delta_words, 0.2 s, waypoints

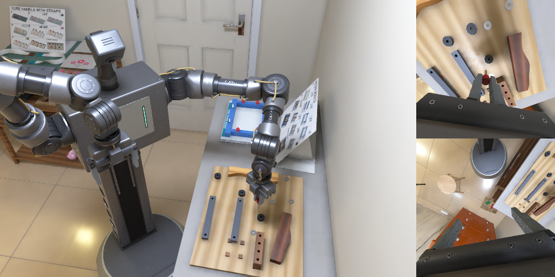R -278 787 723, 0 100 0, 82 0 58, 110. L 185 1129 881, 0 100 -1, 63 0 -78, 16. Base. Camera 1282, -1 67 74, 100 1 0

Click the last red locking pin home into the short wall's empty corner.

R right 0 L right 5 away 70 tipaway 0 close 8 B500500500
